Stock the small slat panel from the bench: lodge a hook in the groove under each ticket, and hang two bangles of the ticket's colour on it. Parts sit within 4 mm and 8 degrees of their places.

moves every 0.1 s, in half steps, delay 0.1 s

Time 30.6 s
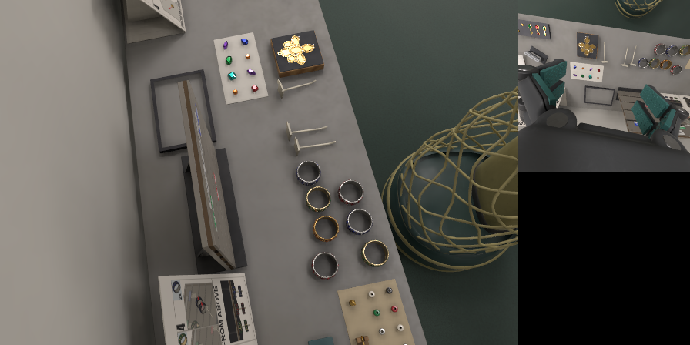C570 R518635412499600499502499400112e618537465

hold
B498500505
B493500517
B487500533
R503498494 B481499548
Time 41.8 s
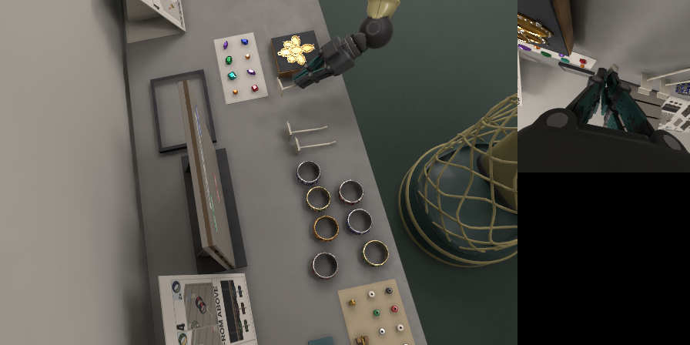C570 R519740403419553473531499405004e601651516

R489428417507502479500
R489432414505502477500e437478447
R488436412505504477500e431476439
R488438412507504479500e429472430
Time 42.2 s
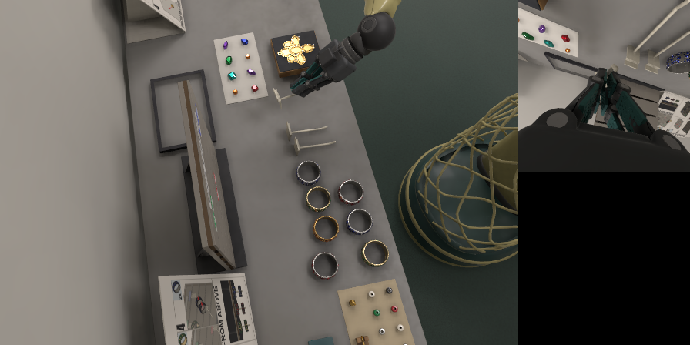C570 R517725386429566477529498404004e588646506

R488438410507502479500
R486440408507502479500
R485440410507502479500e434460413
R485442410505504477500e440464413
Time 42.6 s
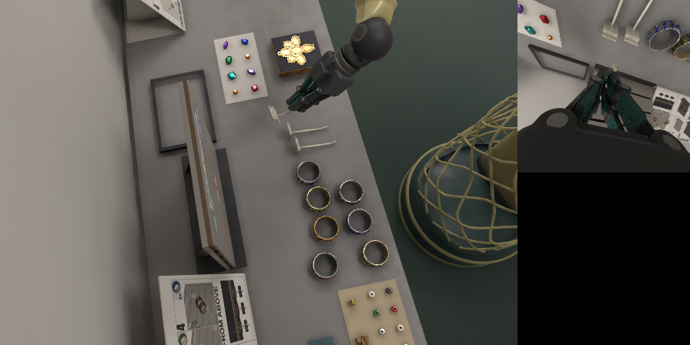C570 R514712367440578482527498404004e574638488

R483444408505504477500e442464404
R483446408507502479500e447462400
R482444407507502479500e452462400
R482446407507502479500e456468399
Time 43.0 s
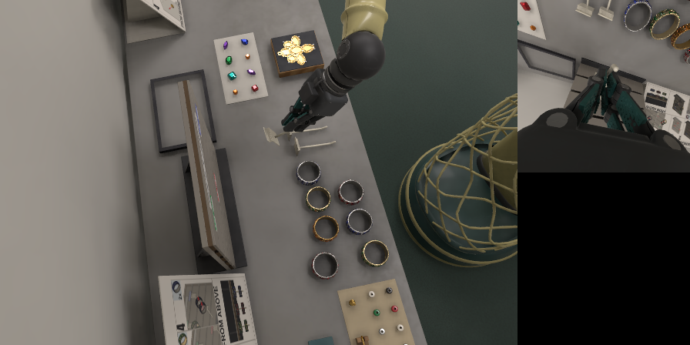C570 R510700348454588487525498403004e562630468

R481448405505502480500
R479450407505504480500
R476450407505504480500
R475450408505502480500
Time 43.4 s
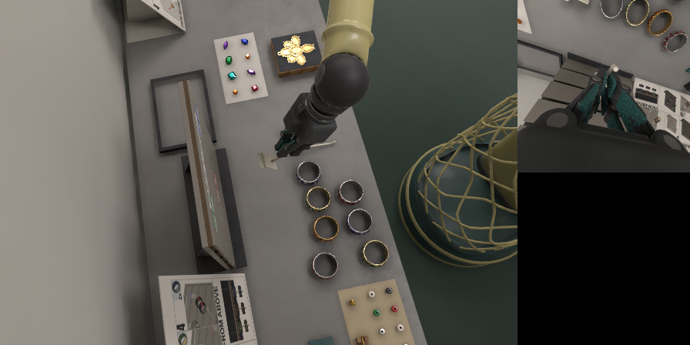C570 R506689328469595492522499402004e554624444

R472450408505502480500
R468452410505502480500
R461458414504502482500e489496380
R458464423504504482500
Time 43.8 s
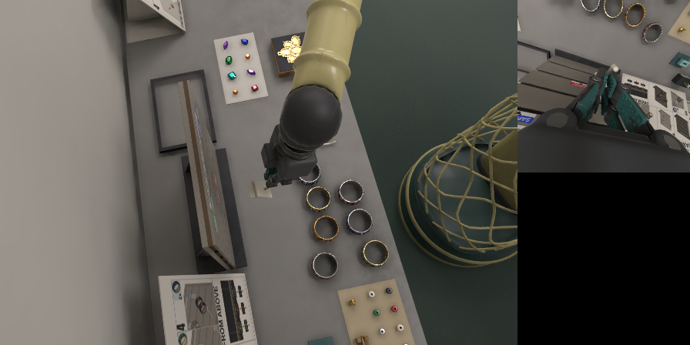C570 R500680311483598496521499402004e552620425

R463476444504502487500
R470484465501502493500
R476492482501502496500
R480494492
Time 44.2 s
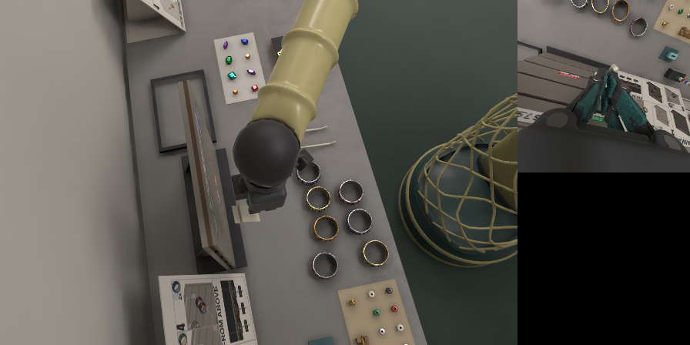C570 R491674297494600498519500402004e551621403

R489498494501500499500
hold
hold
hold
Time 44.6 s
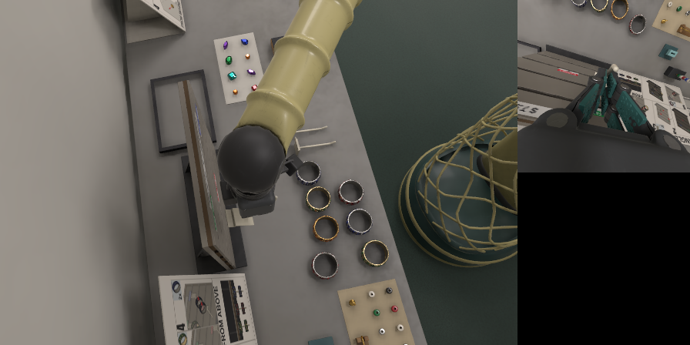C570 R489674296496600499519500402004e552621401

hold
hold
hold
hold
R485498507
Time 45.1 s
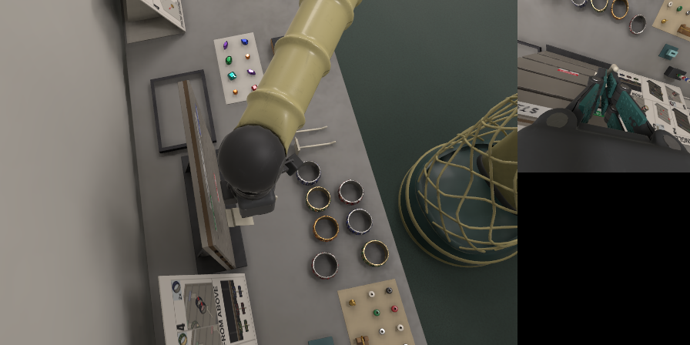C570 R489674296496600499519500402004e552621401

R469498512499500499500
R468500507
R477500500
R486498494
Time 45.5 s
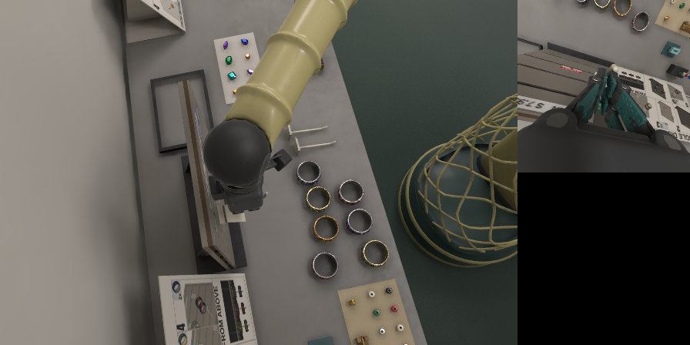C570 R483674298497600499519499402004e552622399

R491496494
R491496497
R492496500
R494498500500500506500
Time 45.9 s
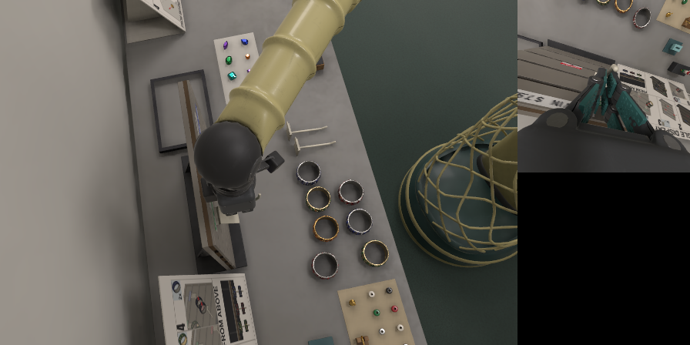C570 R482673297496600499519500402004e552622396

R497502500499500513500
R503508500496500524500
R507514501493500533500
R510516504492500537500
